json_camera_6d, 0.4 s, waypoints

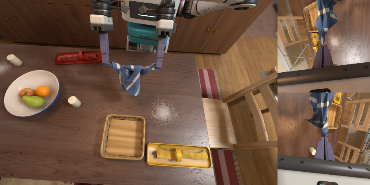R -144 -140 558, -5 88 46, -8 46 -88, 2. L 86 -122 555, -6 88 47, 4 -47 88, 3. Base. Camera 754, 2 -43 -90
{"right": {"position": [-0.144, -0.140, 0.558], "rotation": [0.995, 0.084, -0.047, -0.080, 0.460, -0.884], "gripper": 0.002}, "left": {"position": [0.086, -0.122, 0.555], "rotation": [-0.998, -0.069, 0.012, 0.043, -0.465, 0.884], "gripper": 0.003}, "base": [0.000, 0.000, 0.000]}

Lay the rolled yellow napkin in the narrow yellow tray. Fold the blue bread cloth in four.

{"right": {"position": [-0.147, -0.139, 0.553], "rotation": [0.998, 0.062, -0.010, -0.037, 0.445, -0.895], "gripper": 0.000}, "left": {"position": [0.087, -0.125, 0.553], "rotation": [-0.998, -0.060, 0.010, 0.036, -0.450, 0.892], "gripper": 0.006}, "base": [0.000, 0.000, 0.000]}
